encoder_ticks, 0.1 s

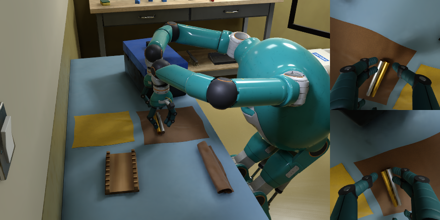R joints 120 55 -76 98 99 -90 -93, 521 -90 56, -1 0 -100, -95 30 1, 31, tips 0 -25 145, 12 23 147, -12 23 147. L joints 128 53 -86 95 -76 84 86, 524 68 56, -1 -1 -100, 96 28 -1, 31, tips 0 25 146, 12 -24 147, -12 -23 146. Torso joints 337. Base. Camera 745 1181 788, -18 -84 -51, -98 21 0
3418,2675,1182,3161,3171,1019,991,31,0,-25,145,12,23,147,-12,23,147,3504,2646,1067,3132,1179,3002,3022,31,0,25,146,12,-24,147,-12,-23,146,337,0,0,2048

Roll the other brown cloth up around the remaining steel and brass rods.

3415,2676,1180,3117,3169,1017,1042,31,0,-25,145,12,23,147,-12,23,147,3501,2649,1061,3091,1181,3005,3079,31,0,25,146,12,-24,147,-12,-23,146,337,0,0,2048
